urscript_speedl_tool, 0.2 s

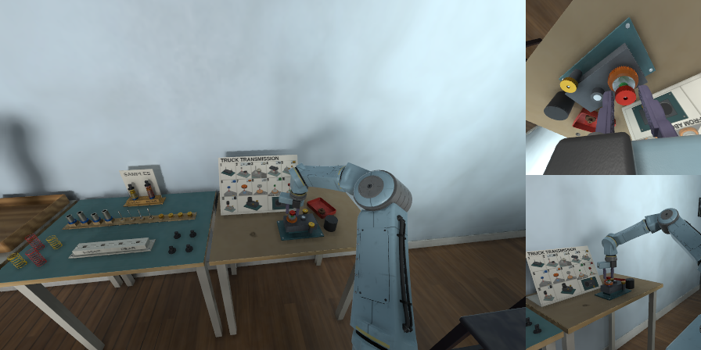R 148 574 644, 0 100 0, -95 0 30, 33. Camera 1488, 0 51 86, 100 0 0

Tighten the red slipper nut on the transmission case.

speedl(in_tool([-0.004, 0.013, 0.000, -0.01, 0.00, -0.14]), a=5)
rq_move(255)
